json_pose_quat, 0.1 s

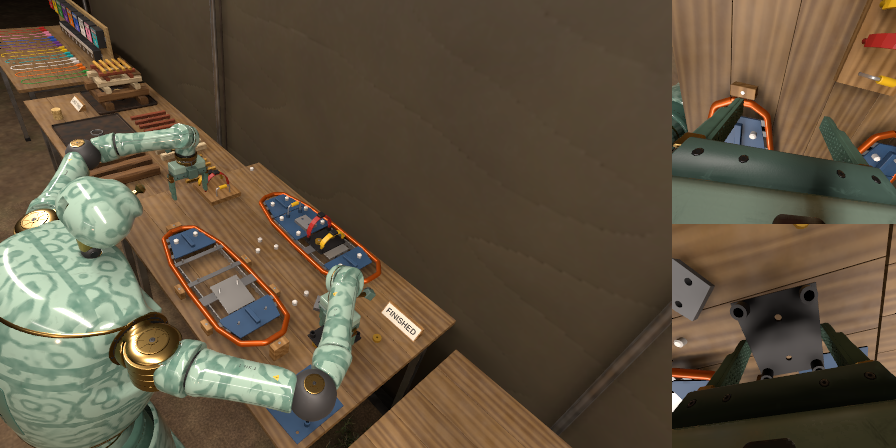R 526 -380 889, 1 -1 -100, -16 -99 1, 93. L 573 339 952, 0 0 -100, 99 -13 0, 102. Base. Camera -77 -744 1829, 64 45 -62, 65 -75 12
{"right": {"position": [0.526, -0.380, 0.889], "rotation": [0.003, 0.997, -0.082, 0.004], "gripper": 0.093}, "left": {"position": [0.573, 0.339, 0.952], "rotation": [0.002, -0.752, -0.659, 0.000], "gripper": 0.102}, "base": [0.000, 0.000, 0.000]}

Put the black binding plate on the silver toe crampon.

{"right": {"position": [0.515, -0.331, 0.911], "rotation": [0.001, 0.997, -0.080, 0.002], "gripper": 0.083}, "base": [0.000, 0.000, -0.001]}
